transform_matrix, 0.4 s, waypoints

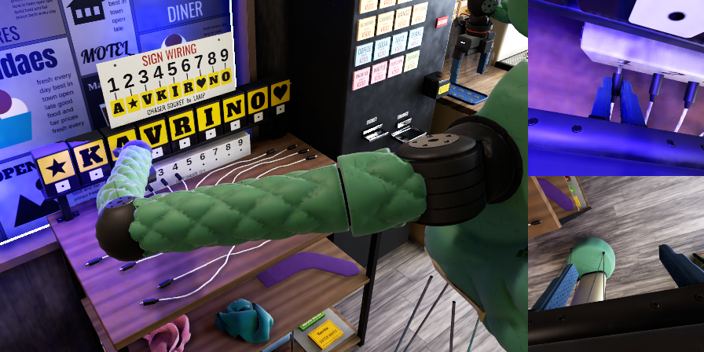R 507 -401 366, 0 0 -100, 0 -100 0, 110. L 924 538 44, 42 3 -91, 7 -100 0, 13. Base. Camera -305 800 928, 71 -42 -57, -53 -85 -2
right matrix: 1.000 -0.001 -0.002 0.507 -0.001 -1.000 -0.001 -0.401 -0.002 0.001 -1.000 0.366; gripper: 0.110
left matrix: 0.904 0.074 0.420 0.924 0.067 -0.997 0.032 0.538 0.421 -0.001 -0.907 0.044; gripper: 0.013
base: 0.000 0.000 0.000

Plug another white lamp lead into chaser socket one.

right matrix: 1.000 -0.001 -0.001 0.508 -0.001 -1.000 -0.001 -0.401 -0.001 0.001 -1.000 0.366
left matrix: 0.906 0.080 0.415 0.935 0.072 -0.997 0.035 0.538 0.417 -0.002 -0.909 0.045; gripper: 0.000
base: 0.000 -0.001 0.000
